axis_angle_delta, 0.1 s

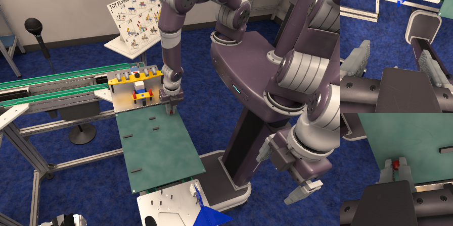R 327 -98 952, 0 0 -100, 100 -1 0, 13. L 252 399 1234, 0 0 -100, 0 -100 0, 94. Base. Camera 563 522 1685, -23 -62 -75, -95 32 3

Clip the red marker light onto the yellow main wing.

right position: 0.0 0.0 0.7; gripper: 0.9
left position: 0.0 0.0 0.0
base: 0.0 0.0 0.0
